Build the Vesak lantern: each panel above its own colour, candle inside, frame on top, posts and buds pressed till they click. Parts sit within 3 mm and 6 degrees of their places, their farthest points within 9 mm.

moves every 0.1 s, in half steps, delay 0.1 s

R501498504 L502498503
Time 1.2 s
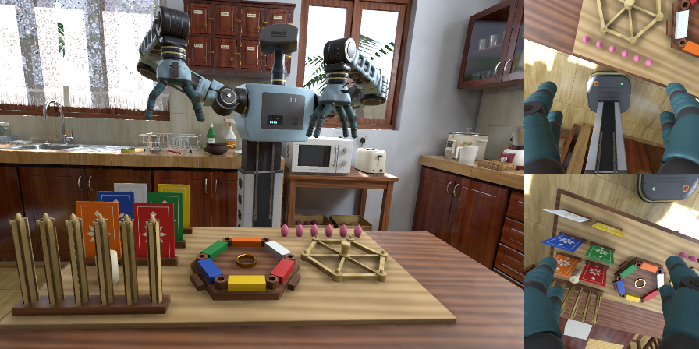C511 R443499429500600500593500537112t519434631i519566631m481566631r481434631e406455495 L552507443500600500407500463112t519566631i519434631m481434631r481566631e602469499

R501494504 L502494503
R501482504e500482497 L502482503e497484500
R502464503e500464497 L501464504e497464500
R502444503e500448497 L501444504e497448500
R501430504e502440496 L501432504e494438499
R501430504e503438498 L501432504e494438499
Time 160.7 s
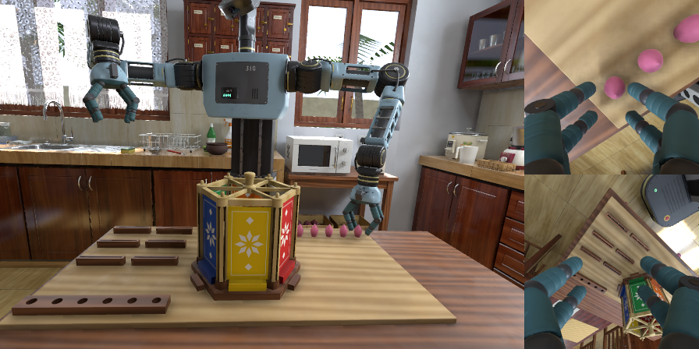C511 R402502431511599488573500569060t519462631i519538631m481538631r481462631e360462504 L580578440495600495420500560033t519524631i519475631m481476631r481524631e609463483

hold
hold
hold
L498498501
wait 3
L497502502500502500500t500491500i500505500m500509500r500495500
L496502505t500490500m500510500
L496502505t500495500i500505500m500506500r500495500
Lt500501500i500506500m500504500r500495500
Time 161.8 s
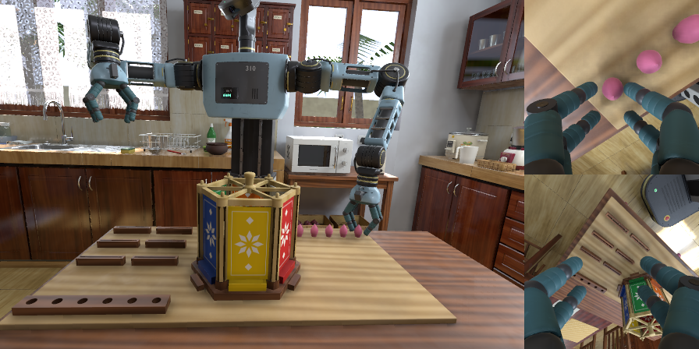C511 R402502431511599488573500569060t519462631i519538631m481538631r481462631e360462504 L580578440495600494420500560027t519520631i519477631m481479631r481523631e609463482

Li500506500m500502500r500495500
Lt500498499i500503499r500497499
Lt500492498i500507497m500507497r500493497
L500498503t500488496i500512495m500513495r500488495
L500482503t500488496i500515494m500514494r500487494
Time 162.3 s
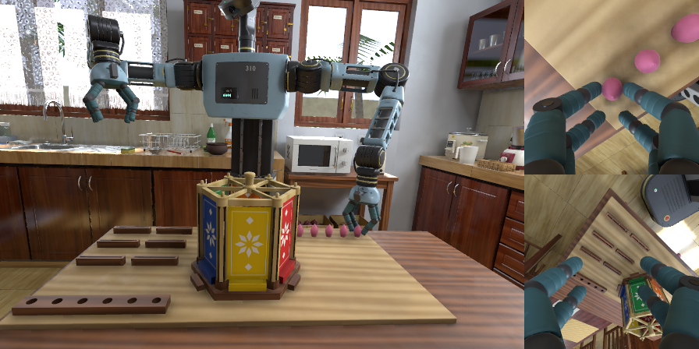C511 R402502431511599488573500569060t519462631i519538631m481538631r481462631e360462504 L579578440495600495420500560019t519518631i519482631m481486630r481515630e609464482

L498464501i500516494r500490496
L491434491
L481410484m500505498e509478543
L471388474e506480550
L464376467
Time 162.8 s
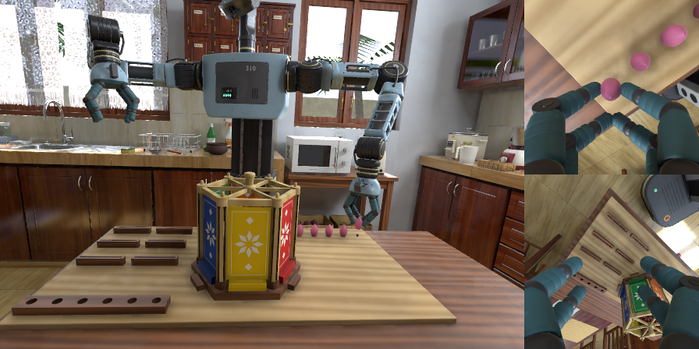C511 R402502431511599488573500569060t519462631i519538631m481538631r481462631e360462504 L579570439496600494420500560017t519516630i519482631m481495627r481507627e610460487

L459368463
L457364462
L457362462
L456364460
L452366458
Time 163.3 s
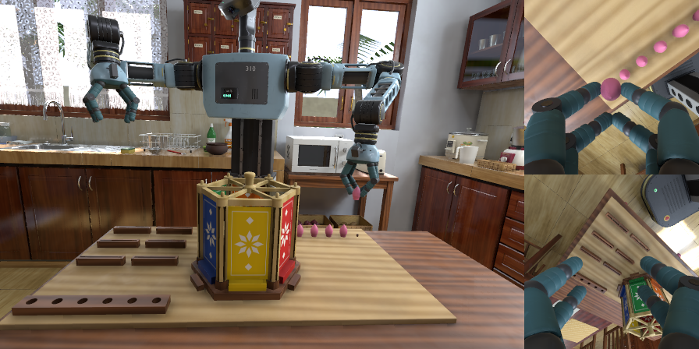C511 R402502431511599488573500569060t519462631i519538631m481538631r481462631e360462504 L571544431496600494420500560017t519516630i519482631m481495627r481507627e610458494

L444374454
L429398443
L409426433
L392456423
L381478418
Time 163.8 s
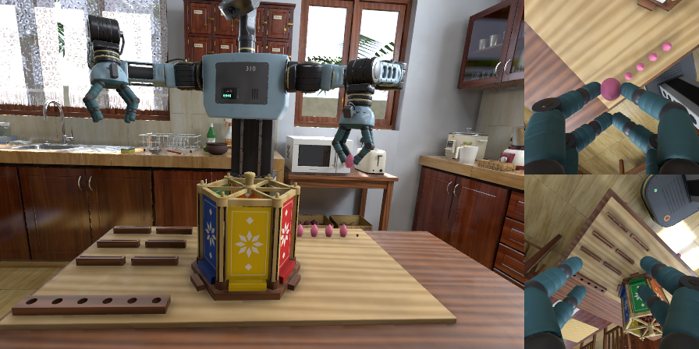C511 R402501431511599488573500569060t519462631i519538631m481538631r481462631e360462504 L559521421496600495420500560017t519516630i519482631m481495627r481507627e609459483

L378492418e438518360
L377496419
L377496419497500500500
L377498419
L376498417
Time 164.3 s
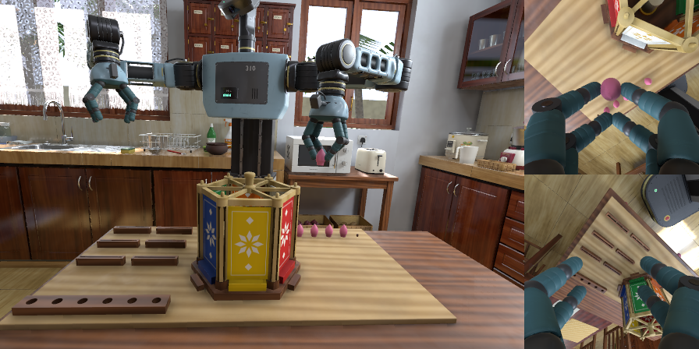C511 R402502431511599488573500569060t519462631i519538631m481538631r481462631e360462504 L538519405496600495420499560017t519516630i519482631m481495627r481507627e596463455

L377498416
L377498416
L378500418
L377500419
L380500419
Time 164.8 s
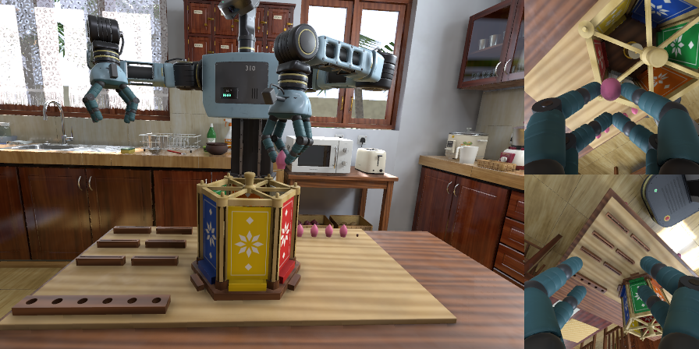C511 R402502431511599488573500569060t519462631i519538631m481538631r481462631e359462504 L513519388496600496420500560017t519516630i519482631m481495627r481507627e573465436

L382504420
L391510426i500517493
L421526446
L453536470
L483534487
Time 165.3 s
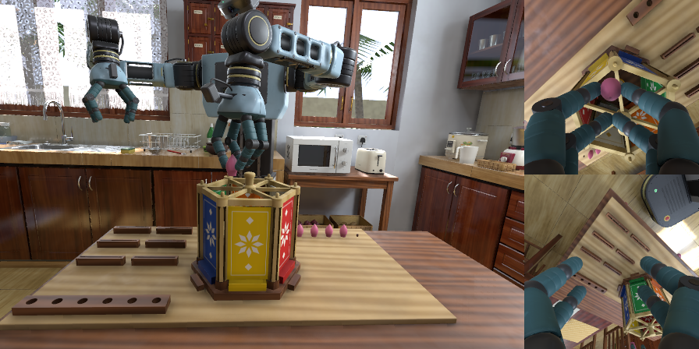C511 R401502431511599488573500569060t519462631i519538631m481538631r481462631e359462504 L489520371496600496420499560017t519516630i519482631m481495627r481507627e544465428

L498520497
hold
hold
hold
hold
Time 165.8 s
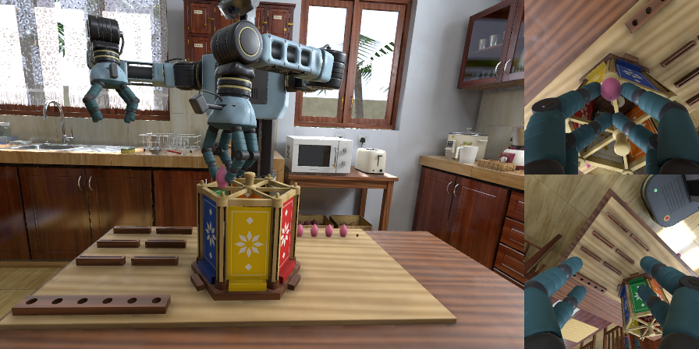C511 R402502431511599488573500569060t519462631i519538631m481538631r481462631e359462504 L485524369496600495420500560017t519516630i519482631m481495627r481507627e540467428

hold
hold
L507500502
hold
hold
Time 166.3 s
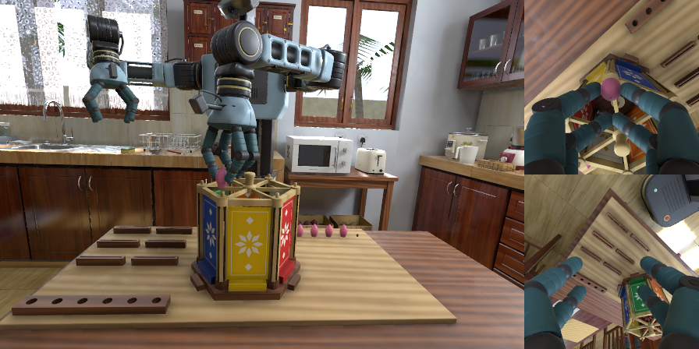C511 R401502431511599488573500569060t519462631i519538631m481538631r481462631e359462504 L485525368496600494420500560017t519516630i519482631m481495627r481507627e540467428

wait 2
L502502503500500497500t500482493i500528486m500516491r500484491
L504506505502500496500t500473486i500541473m500528479r500471480
L501514504502500496500t500470482i500544467m500531474r500468475
L501518504t500470482i500545467m500531474r500468475
L501524504
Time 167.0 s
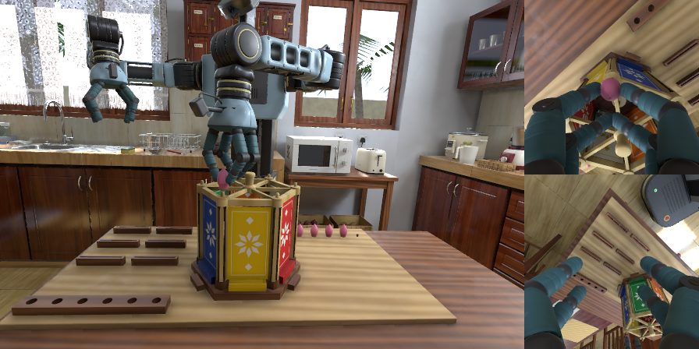C511 R401502431511599488573500569060t519462631i519538631m481538631r481462631e359462504 L486526369498600495420501560016t519515630i519483631m481496627r481506627e539467428

L504526502t500471483i500545466
L504526502
L504522502
L504520502
L504520502502500499500
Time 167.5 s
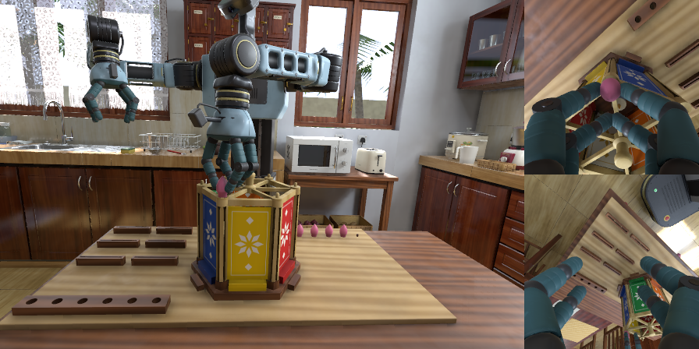C511 R401501431511599488573500569060t519462631i519538631m481538631r481462631e359462504 L486529369498600495420501560015t519514630i519483631m481496627r481506627e538469428

Lt500470483i500544468
hold
hold
L504512502t500477488i500536478m500525482r500475482
L504506502t500492497i500514495m500509495r500491495
L504500502t500501500i500499500m500499500r500501500
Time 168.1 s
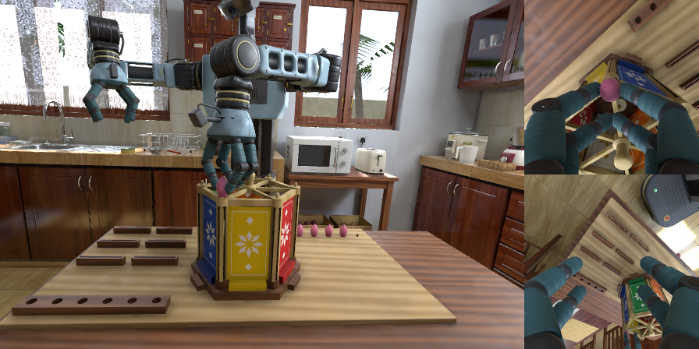C511 R401502431511599488573500569060t519462631i519538631m481538631r481462631e360462504 L485530369498600494420502560016t519514629i519483631m481496627r481506627e538469428

L504492502t500503500i500497500m500497500r500503500
L504480502t500505500i500495500m500495500r500504500
L506464505t500509501i500493500m500487502r500512502
L517444517t500508501m500485503r500513503
L535434531t500504501i500498500m500487503r500512503
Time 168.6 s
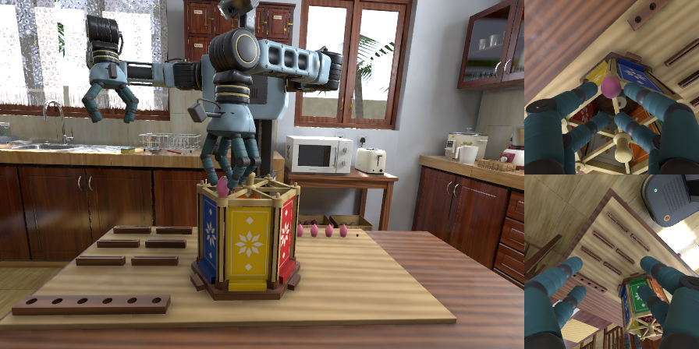C511 R401502431511599488573500569060t519462631i519538631m481538631r481462631e359462504 L486526369498600495420502560030t519522630i519476631m481488628r481514628e538468428

L563448553m500491502r500508502
L589470571
L608488587501500502500m500497501
L615496594
L618498597
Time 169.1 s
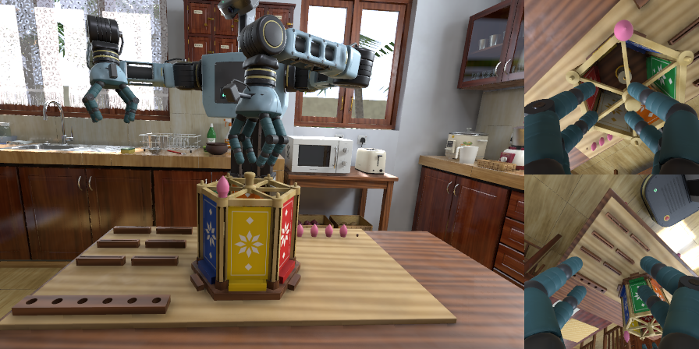C511 R401502431512599488573500569060t519462631i519538631m481538631r481462631e359462504 L500519380498600494420502560033t519524631i519475631m481476631r481524631e558465430

L615500597
L615500597503500500500
L615502597
L615502597503500500500
L615500597
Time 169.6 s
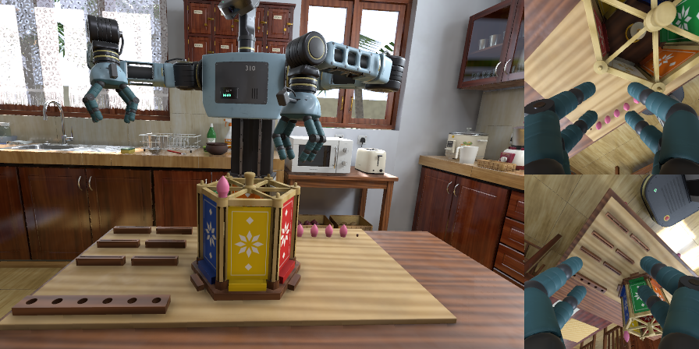C511 R402502431512599488573500569060t519462631i519538631m481538631r481462631e359462504 L520518397497600494420501560033t519524631i519475631m481476631r481524631e585465444

L615500597501500502500
L615502597
L611514595
L606532591
L589564578
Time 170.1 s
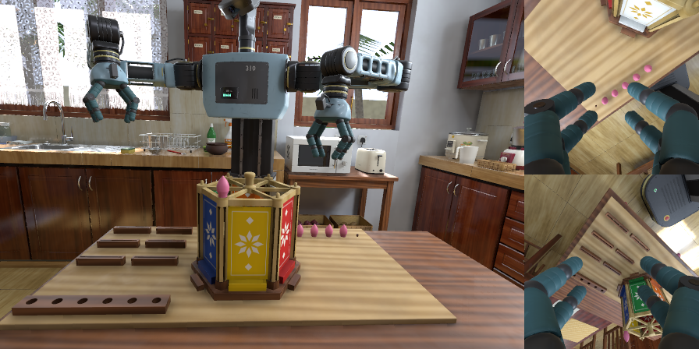C511 R402501431511599488573500569060t519462631i519538631m481538631r481462631e359462504 L545520418496600493420500560033t519524631i519475631m481476631r481524631e604462469

L573594566
L557616555e513496555
L549626546e509500533
L545630544e505504516
L542630544e502504503
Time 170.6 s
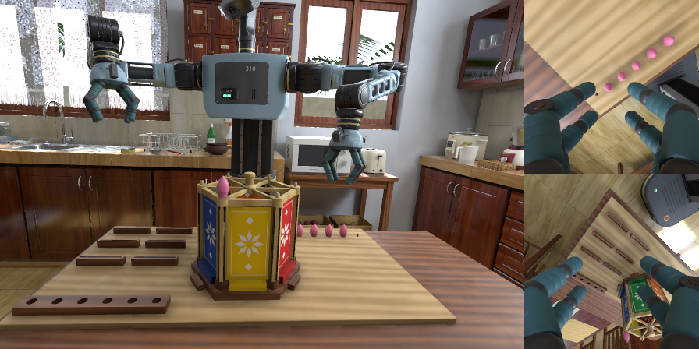C511 R402502431511599488573500569060t519462631i519538631m481538631r481462631e360462504 L559540429496600495420500560033t519524631i519475631m481476631r481524631e609459486

L543632545e499508491
L542630544e496514481
L538624539e494520472
L532614534
L522592524
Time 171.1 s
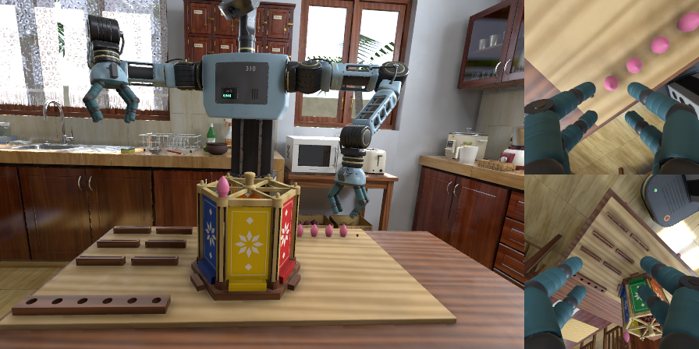C511 R402501431511599488573500569060t519462631i519538631m481538631r481462631e360462504 L567566437496600495420500560033t519524631i519475631m481476631r481524631e609462484

L511570515
L503542508
hold
hold
hold
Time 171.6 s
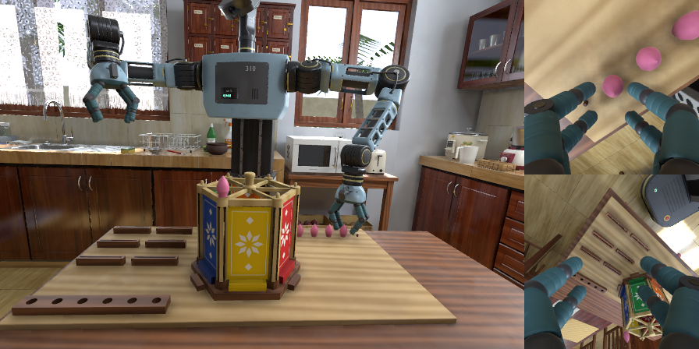C511 R402502431511599488573500569060t519462631i519538631m481538631r481462631e360462504 L569578440496600495420500560033t519524631i519475631m481476631r481524631e608466478

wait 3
L497500500
hold
hold
L498498501
hold
hold
L500500503t500490500i500511500m500510500r500490500
L500502503t500497499i500504499m500505499r500496499
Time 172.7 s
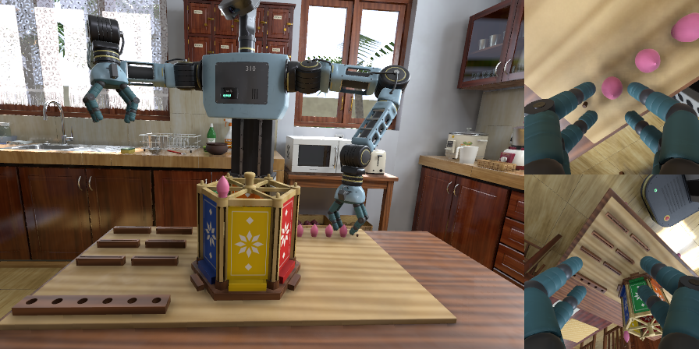C511 R402502431511599488573500569060t519462631i519538631m481538631r481462631e360462504 L568578439496600494420500560033t519524631i519475631m481476631r481524631e607466478

Lt500497500i500503500m500504500r500497500
Lt500496500i500504500m500505500r500496500
Lt500497501i500504501r500497501
Lt500496500r500496500
Lt500498499i500503499m500502499r500498499
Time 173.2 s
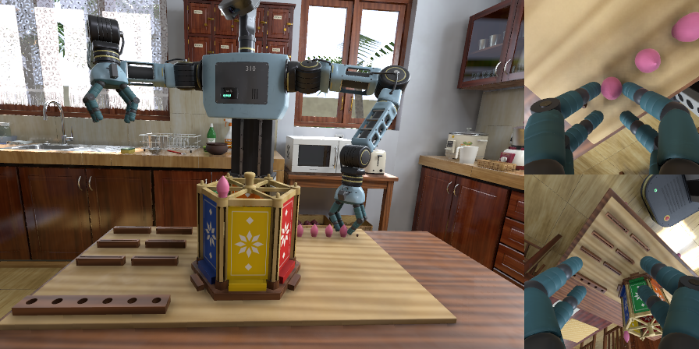C511 R402502431511599488573500569060t519462631i519538631m481538631r481462631e360462504 L568578439496600494420500560021t519518631i519481631m481483631r481518631e607466478

L500498503t500494497i500509496m500507497r500493497
L500482503t500491496i500515493m500513494r500488495
L498462501t500490496i500517493m500513494r500487495
L490432493t500490497
L481408484m500505498
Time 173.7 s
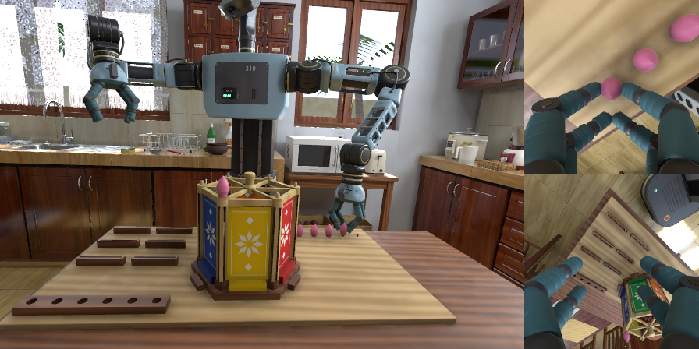C511 R402502431511599488573500569060t519462631i519538631m481538631r481462631e360462504 L568576440496600495420500560018t519517630i519483631m481494627r481507627e608465479

L471386474
L464372467501500502500
L459364463e505488524
L456360460
L456360460500500500500
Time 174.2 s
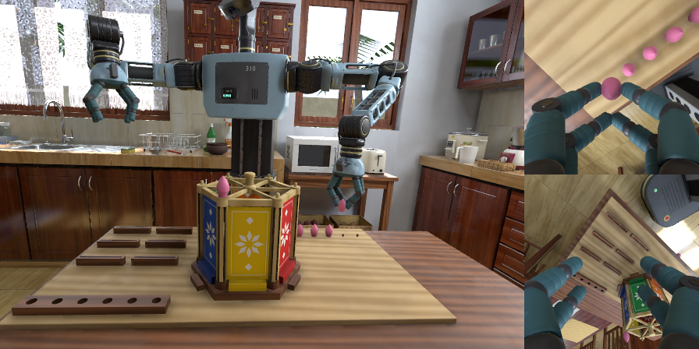C511 R402502431511599488573500569060t519462631i519538631m481538631r481462631e360462504 L563554434496600494420500560017t519516631i519483631m481494627r481507627e609460486

L455360461
L449364460
L438374456
L415402451e473514406
Re499494498 L391434446e457514376
